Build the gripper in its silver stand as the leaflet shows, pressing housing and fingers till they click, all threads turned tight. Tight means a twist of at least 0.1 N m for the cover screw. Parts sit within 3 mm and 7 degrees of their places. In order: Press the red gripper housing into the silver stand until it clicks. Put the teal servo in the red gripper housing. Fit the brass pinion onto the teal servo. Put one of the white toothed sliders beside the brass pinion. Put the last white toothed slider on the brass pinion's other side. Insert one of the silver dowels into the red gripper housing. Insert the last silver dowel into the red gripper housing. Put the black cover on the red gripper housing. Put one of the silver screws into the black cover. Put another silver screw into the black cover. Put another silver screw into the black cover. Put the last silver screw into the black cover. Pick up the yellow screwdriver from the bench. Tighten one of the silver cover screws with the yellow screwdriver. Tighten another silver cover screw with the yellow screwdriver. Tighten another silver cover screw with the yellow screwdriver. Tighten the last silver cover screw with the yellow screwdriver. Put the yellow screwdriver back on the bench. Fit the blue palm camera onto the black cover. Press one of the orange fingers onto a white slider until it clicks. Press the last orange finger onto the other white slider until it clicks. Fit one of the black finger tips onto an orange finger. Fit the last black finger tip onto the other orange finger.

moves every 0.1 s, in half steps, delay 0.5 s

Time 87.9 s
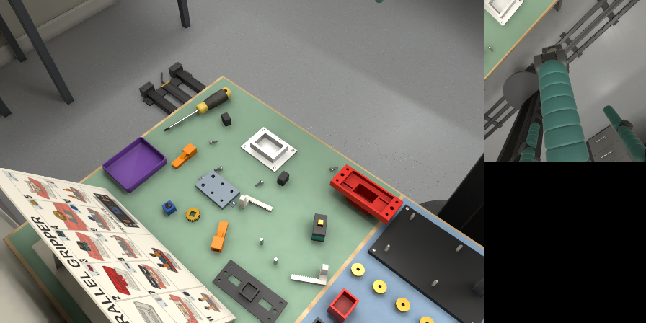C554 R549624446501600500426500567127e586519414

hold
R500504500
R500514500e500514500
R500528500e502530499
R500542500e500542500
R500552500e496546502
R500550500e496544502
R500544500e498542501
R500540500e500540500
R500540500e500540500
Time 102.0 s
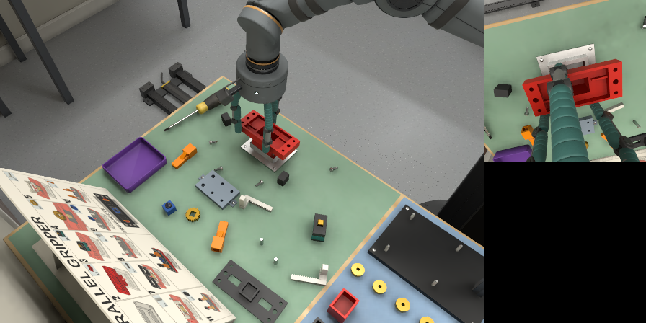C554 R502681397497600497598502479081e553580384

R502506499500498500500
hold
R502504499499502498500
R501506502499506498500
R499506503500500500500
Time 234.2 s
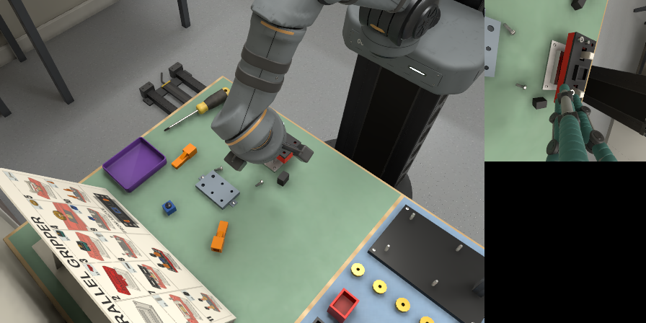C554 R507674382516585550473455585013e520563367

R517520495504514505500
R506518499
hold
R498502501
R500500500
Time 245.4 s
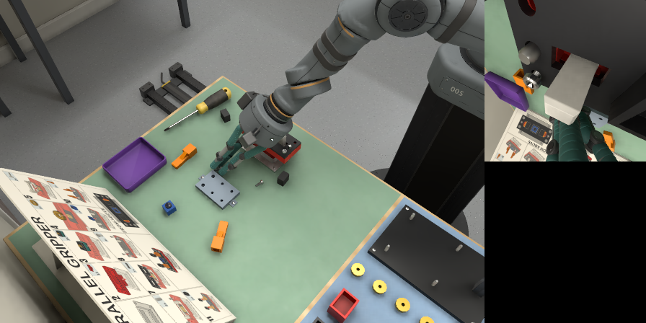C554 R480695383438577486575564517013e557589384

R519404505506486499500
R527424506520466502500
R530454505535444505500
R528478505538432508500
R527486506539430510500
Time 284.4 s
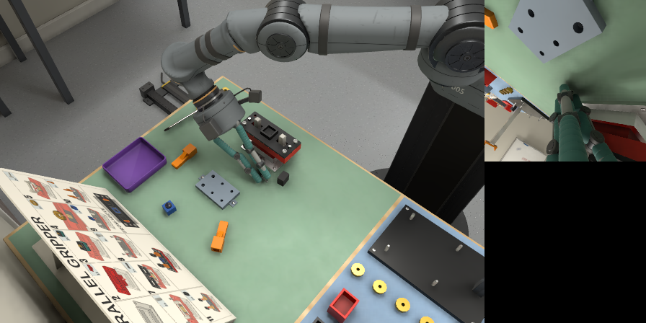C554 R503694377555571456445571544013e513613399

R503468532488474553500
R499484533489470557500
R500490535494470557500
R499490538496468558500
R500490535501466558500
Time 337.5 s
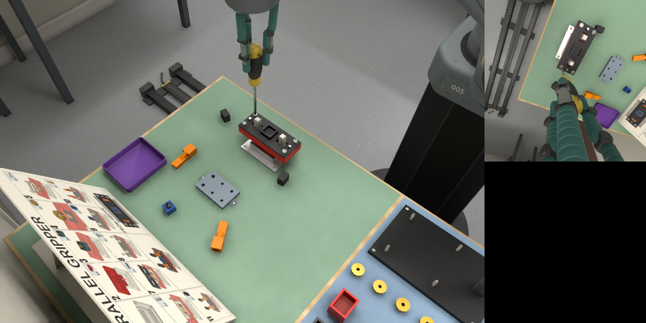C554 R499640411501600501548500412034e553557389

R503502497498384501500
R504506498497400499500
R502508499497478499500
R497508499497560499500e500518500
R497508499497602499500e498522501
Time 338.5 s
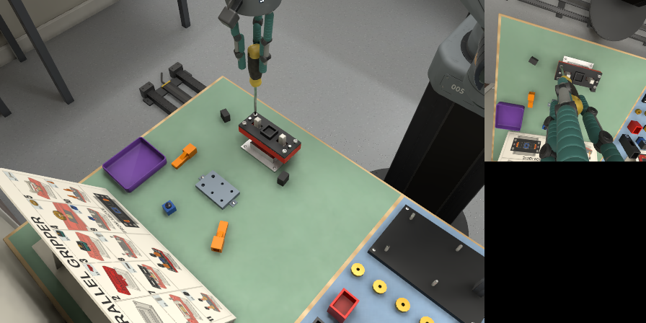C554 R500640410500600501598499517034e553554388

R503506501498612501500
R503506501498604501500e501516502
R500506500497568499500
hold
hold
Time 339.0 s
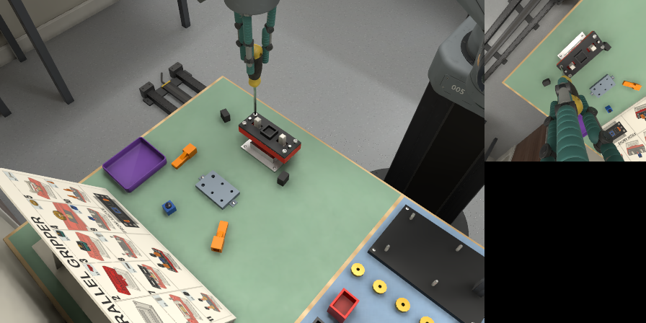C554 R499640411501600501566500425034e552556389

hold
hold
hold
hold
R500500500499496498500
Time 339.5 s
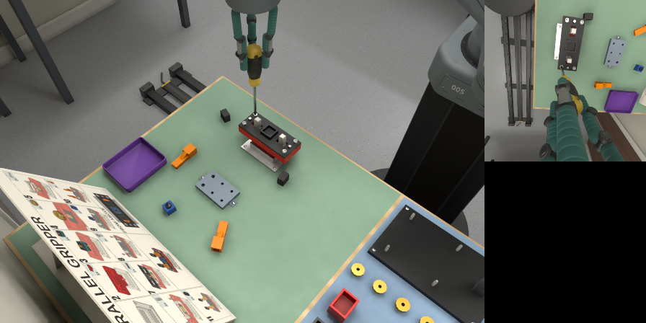C554 R500640412500600501513501401034e553558389

R499496498500482500500
R499496498498444501500
R498496496498406501500
R498498496498388501500
R498500496500384500500
R500500496500384500500
R500500496498384501500
R503502497498386501500
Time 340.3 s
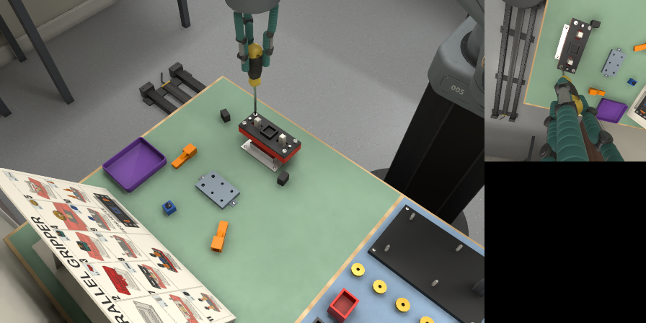C554 R500640411501600501540500409034e553557389

R503506497498398501500
R501506497498468501500
R497506499497544499500e498516501
R497506499497582499500
R498506501498592501500
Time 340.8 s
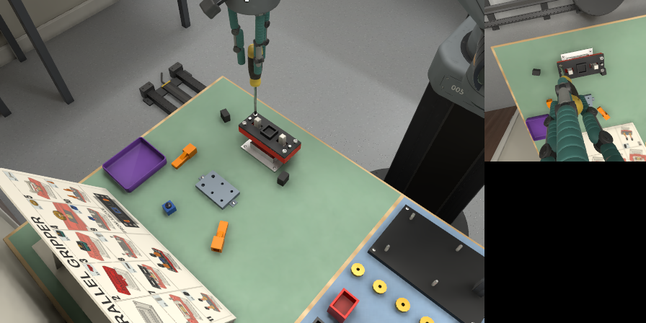C554 R499640410501600501600500492034e552554389

R500506500498592501500
R498506501497584499500
R498506501497554499500
R500506500498522501500
hold
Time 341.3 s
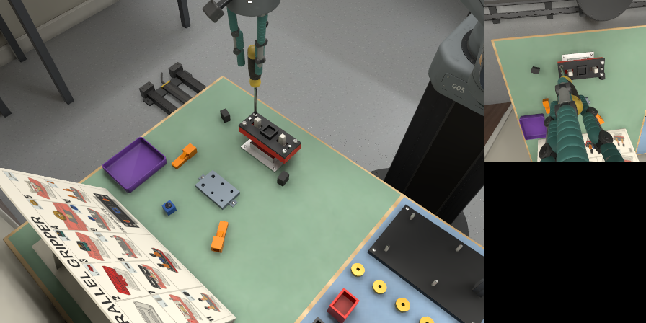C554 R499640410500600501599500483034e552555388

hold
hold
hold
hold
R500506500497544499500
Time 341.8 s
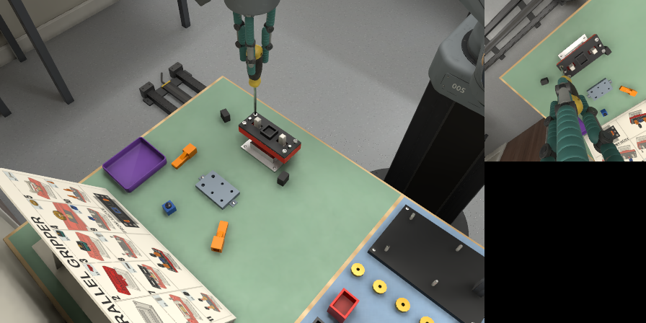C554 R499640411500600501579500439034e552556389

R501506502497588499500
R501506502498606501500
R503506501498600501500
R500506500499564498500
R498506501499526498500
R500506500
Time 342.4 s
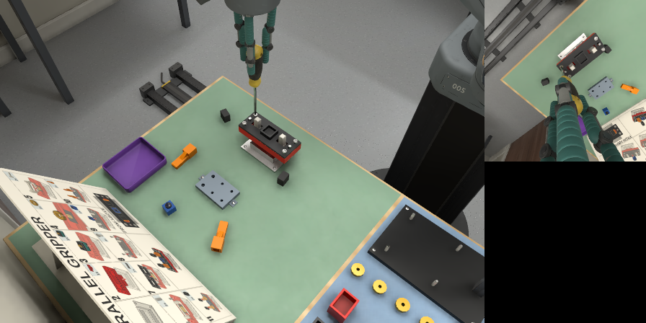C554 R499640411501600501571500430034e552556389

R502506499498502501500
hold
R500506500
hold
hold
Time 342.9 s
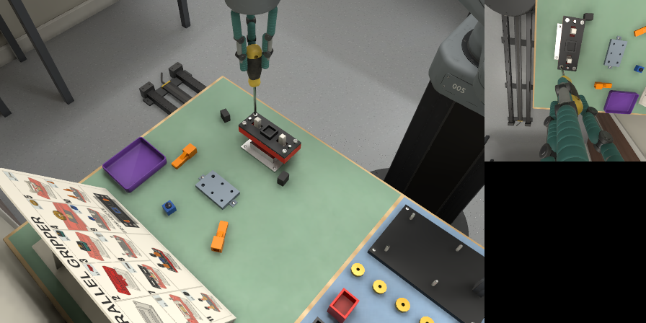C554 R499640411501600501513501401034e552557389

hold
R500500500500496500500
R499496498500482500500
R499496498500444500500
R498496496498408501500
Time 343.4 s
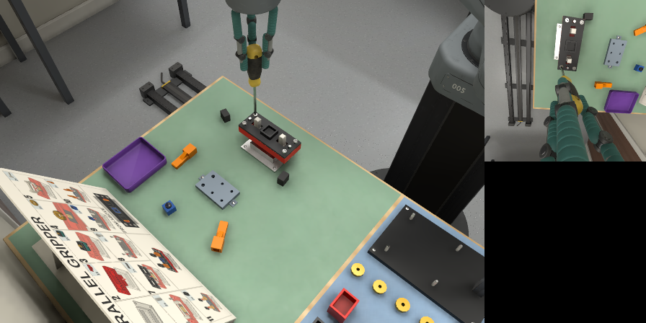C554 R500640412500600501513501401034e553557389

R498498496498388501500
R498500496500384500500e499500498
R498500496500384500500
R500500496500384500500
R502502495498384501500
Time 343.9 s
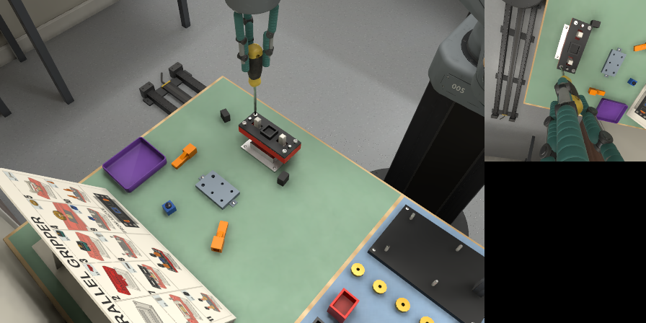C554 R500640411501600501540500409034e553557389

R503506497498398501500
R502508499498468501500
R497508499497544499500
R497506499497584499500
R498506501497592499500
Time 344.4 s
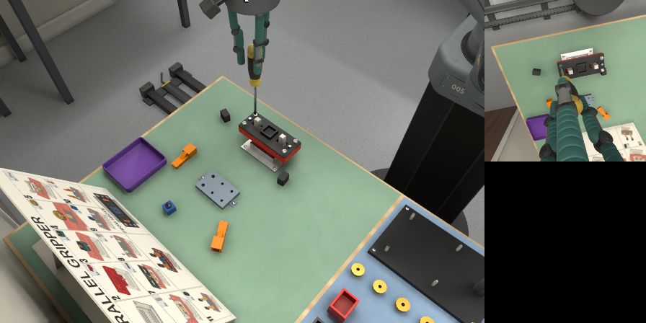C554 R499640410501600501600500492034e552555388

R500506500498590501500
R500506500498584501500
R500506500498554501500
R498506501497522499500
hold
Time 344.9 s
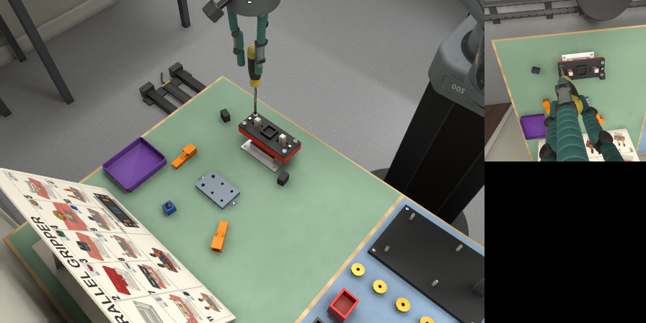C554 R499640410501600501598500483034e552554389

R499506498
R501506497498502501500
hold
hold
R498506501497544499500
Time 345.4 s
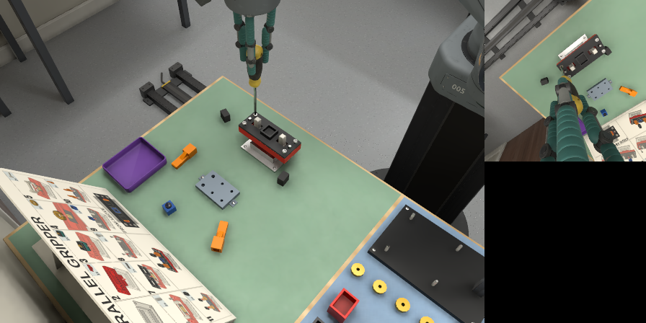C554 R499640411501600501579500439034e552555389

R499506503497588499500
R501506502498606501500e503516501
R503506501498602501500
R502506499500564500500
R500506500499526498500
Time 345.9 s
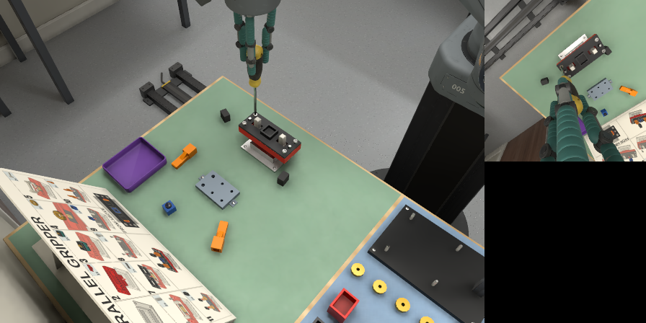C554 R499640411500600501577500436034e552555389

R500506500497506499500
hold
hold
hold
hold
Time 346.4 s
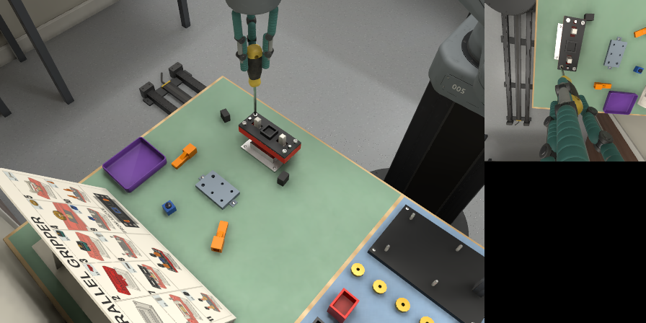C554 R500640411500600501513501401034e553558389

hold
R499500498500496500500
R499496498500482500500
R499496498500444500500
R499496498498408501500
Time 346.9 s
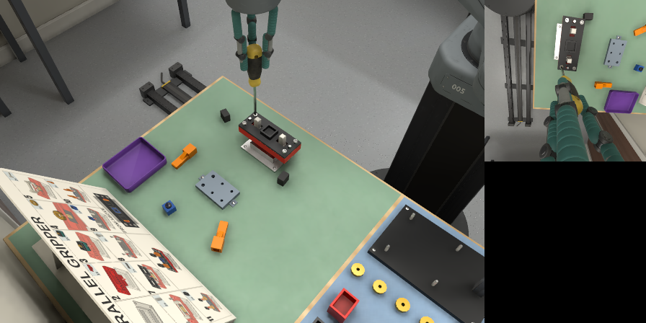C554 R500640412500600501513500401034e553558389

R498498496498390501500
R498500496500384500500
R498500496500384500500
R500500496500384500500
R503502497498384501500
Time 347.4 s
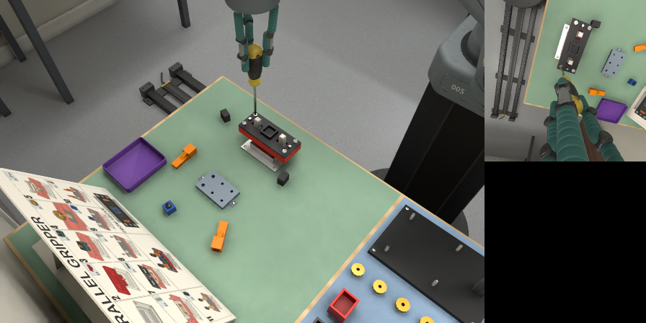C554 R500640411501600501540501409034e553557389

R503506497498398501500
R501506497498468501500e499504503
R497506497497544499500
R497506499497584499500
R498506501498592501500
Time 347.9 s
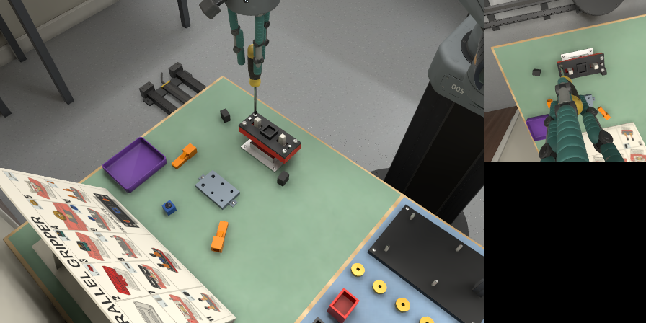C554 R499640410500600501600500492034e552554389

R500506500498592501500
R498506501498584501500
R498506501498554501500
R500506500498522501500
hold
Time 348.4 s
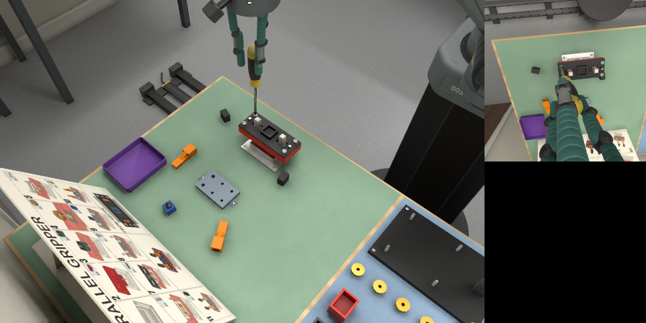C554 R499640410501600501599500483034e552554389

hold
hold
hold
hold
R500492500497494499500
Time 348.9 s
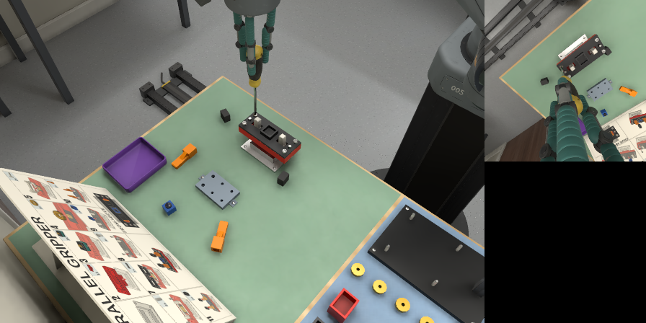C554 R499640411500600501579500439034e552555389

R501482502497482499500
R501482502498446501500
R500492504500410500500
R497496503500392500500e498500501
R495498504500388500500
R494498507501386502500
R495498509501386502500
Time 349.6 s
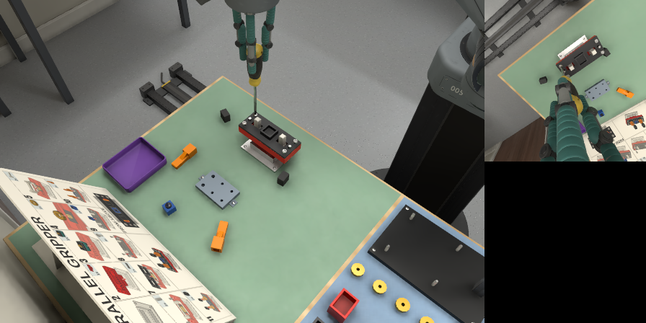C554 R499639411501600500583500444034e552554389

R494498507500386500500
R497498508500388500500
R499498507500388500500
R500498504500394500500
R501498502500432500500
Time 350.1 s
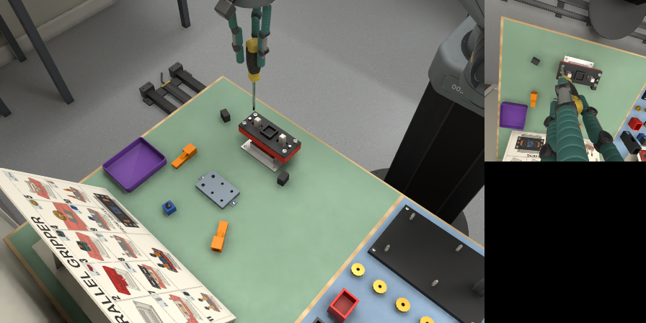C554 R499637412500600501594500535034e552553390

hold
hold
R500500500500500500500
hold
hold
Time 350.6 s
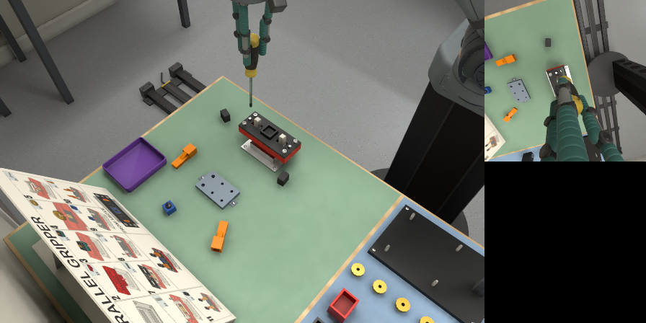C554 R498637414500600500518500598034e551550392

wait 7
R506500493500502500500
R512502486500504500500
R514502481500504500500
R512504482500504500500
R506510489499504498500
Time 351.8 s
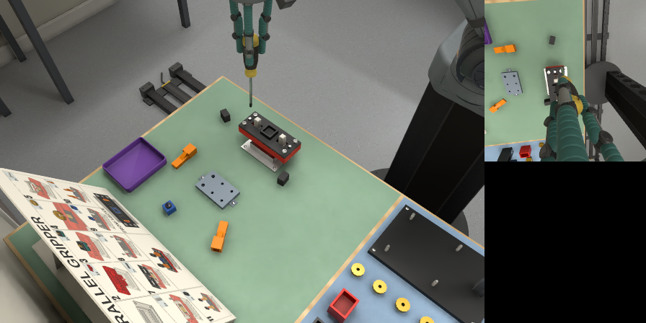C554 R498637414500600500507500600034e551550392

R503514497499504498500
R500516500500502500500
R500516500500508500500
R497514499500546500500
R496514500500586500500
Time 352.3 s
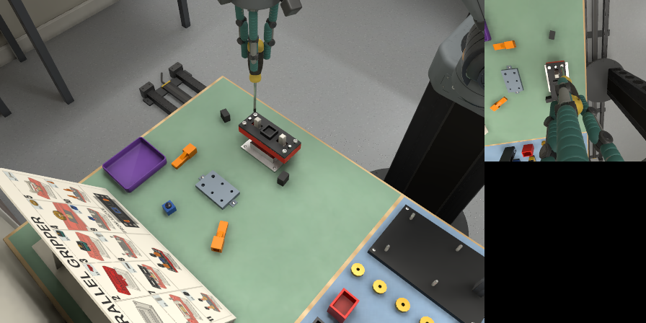C554 R501638410500600500511500599034e553549389

R496514500499606498500e499518498
R496514502500604500500
R500514500500566500500
R501514502500524500500
hold
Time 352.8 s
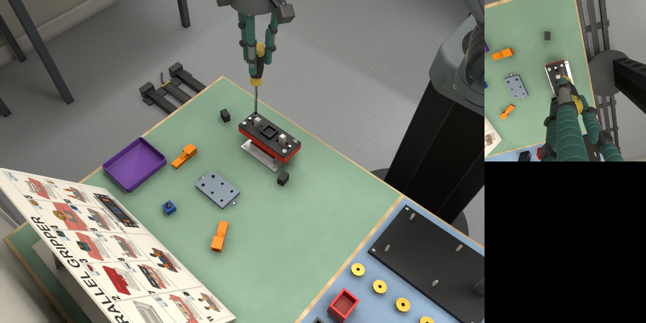C554 R501640410500600500534500594034e553550389

R500514500501502497500
hold
hold
hold
hold
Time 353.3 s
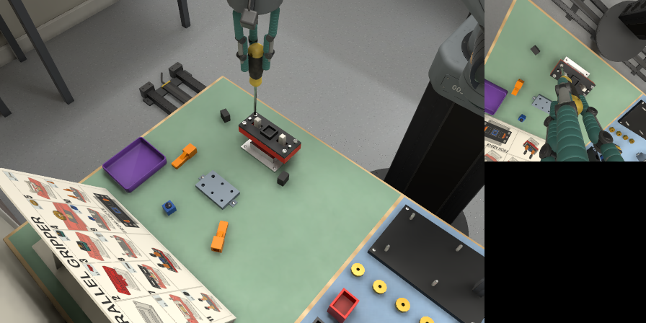C554 R500640410499600500581501559034e553552389

hold
R499514503499544498500
R499514503499590498500
R499514503499610498500
R501514502501604497500
R501514502501566497500
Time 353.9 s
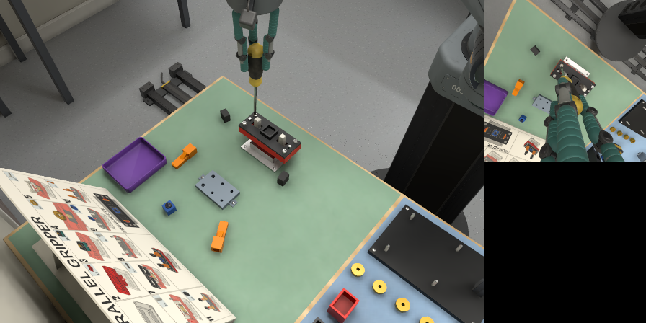C554 R500640410499600500581500559034e553552389

R502512499499526498500
hold
hold
hold
hold
